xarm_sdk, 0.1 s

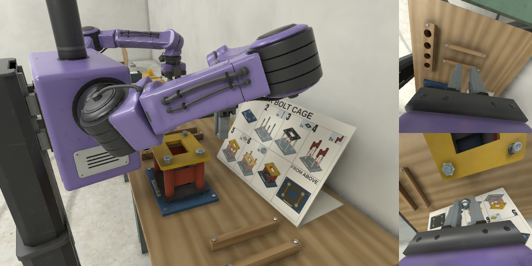R 403 -109 196, 0 -1 -100, 27 96 -1, 23. L 459 306 212, 0 0 -100, 100 -9 0, 20. Base. Camera -34 -681 538, 48 77 -43, 84 -53 -1
right.set_servo_cartesian([402.8, -109.1, 195.9, -179.6, 0.3, 164.2])
right.set_gripper_position(210)
left.set_servo_cartesian([459.5, 306.0, 212.3, -180.0, 0.1, 84.6])
left.set_gripper_position(182)
base.move(0.0, 0.0, 0.0)

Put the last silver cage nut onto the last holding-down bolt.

right.set_servo_cartesian([369.7, -28.0, 194.8, -179.9, -0.1, 199.2])
right.set_gripper_position(1)
left.set_servo_cartesian([459.5, 306.2, 212.3, -180.0, 0.1, 84.6])
base.move(0.1, 0.0, 0.0)
